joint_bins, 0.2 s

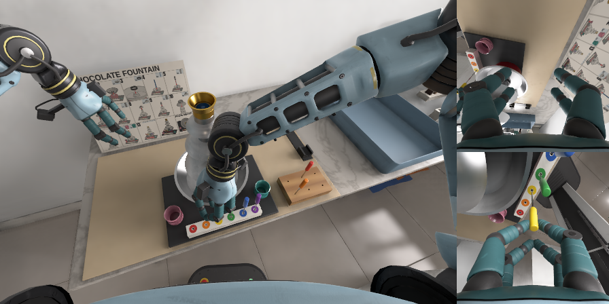R joints 120 13 -121 119 -53 45 36, 277 34 192, -25 22 -94, -71 -70 3, 6, tips 18 -10 131, 19 12 131, -19 6 130, -19 -4 130. L joints 82 68 -70 104 -83 89 61, 483 280 279, 11 -23 -97, 91 42 0, 65, tips 18 40 131, 19 -41 131, -19 -40 131, -19 40 131. Torso joints 728. Base. Head -3 54. Camera 127 -2 638, 59 -3 -81, -5 -100 0

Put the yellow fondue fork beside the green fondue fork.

127 127 127 128 127 127 128 0 128 128 128 128 128 128 128 128 128 128 128 128 128 128 128 128 128 128 128 147 128 128 128 128 128 128 128 128 128 128 128 128 128 128 128 128 128 128
